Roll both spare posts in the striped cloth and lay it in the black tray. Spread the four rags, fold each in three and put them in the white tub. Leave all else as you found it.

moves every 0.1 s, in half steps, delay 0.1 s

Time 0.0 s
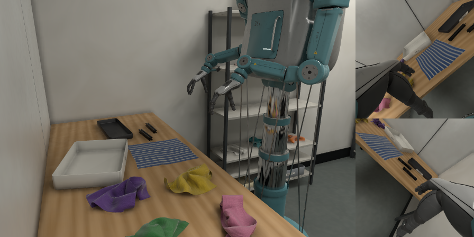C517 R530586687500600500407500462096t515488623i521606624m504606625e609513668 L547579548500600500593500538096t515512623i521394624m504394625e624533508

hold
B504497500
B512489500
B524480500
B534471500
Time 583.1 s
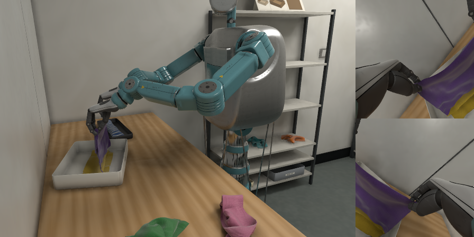C517 R413583549472596497404472490000t517543623i522556625m504551624e478551621 L419583491473596497596528510000t516459625i524448626m503454624e521546461

R474526497498500504500 L472526497500500504500
R472528497498500506500 L472526497500500504500
R472530497500500506500 L472528497498500506500
R472530497500500506500 L472530497498500506500
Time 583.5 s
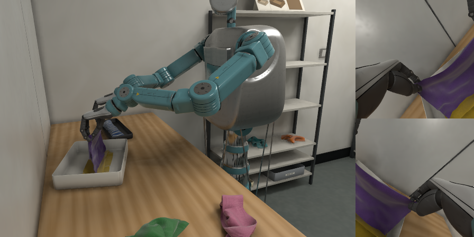C517 R407589549470595497405470490000t517543623i522556625m504551624e478552619 L413589491470595497595530510000t516459625i524448626m503454624e518547466

R472530497498500506500 L472532497500500506500
R470532498498500506500 L472532495498500508500
R470532496498500508500 L470532496498500508500
R470530498498500508500 L470532498498500508500
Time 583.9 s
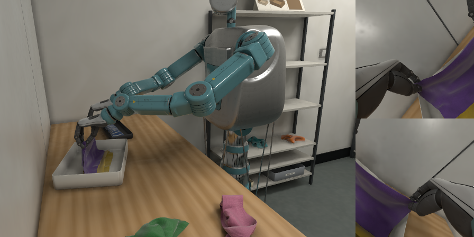C517 R400596548466594497407466491000t517543623i522556625m504551624e479553615 L406595490465594496593535509000t516459625i524448626m503454624e515549472

R474530497498500508500 L474530497500500508500
R478530499500500508500 L478530497500500506500
R486530497500500506500 L486530499498500506500
R492528498498500504500 L492528498
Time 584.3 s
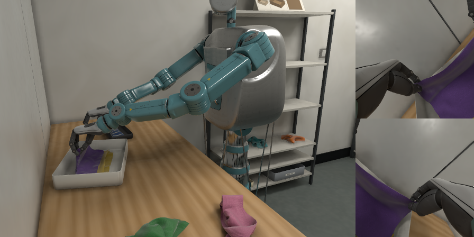C517 R395602548461592496409461490000t517543623i522556625m504551624e480553610 L401602489461592496592539509000t516459625i524448626m503454624e512550480

R496526500 L496526500
R500524500 L498524500
R500522500 L500522500
R500520500 L500520500
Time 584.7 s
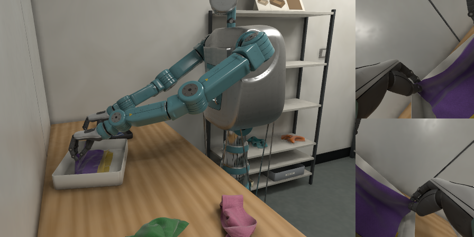C517 R394607547460591496409459491000t517543623i522556625m504551624e482554606 L400607490460592496591540509000t516459625i524448626m503454624e510551485

R500512500 L500512500
hold
R500500500
hold
